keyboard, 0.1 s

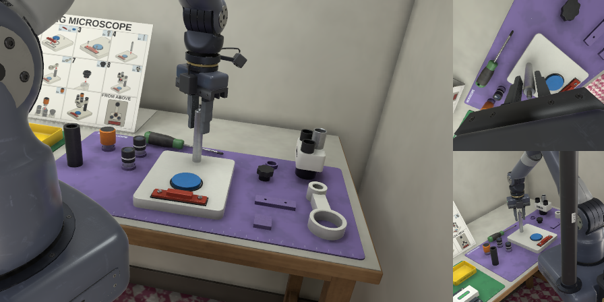R -33 288 722, 0 100 0, 70 0 -71, 28. Base. Camera 1177, 4 43 90, 100 -9 0

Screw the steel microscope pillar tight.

> x19
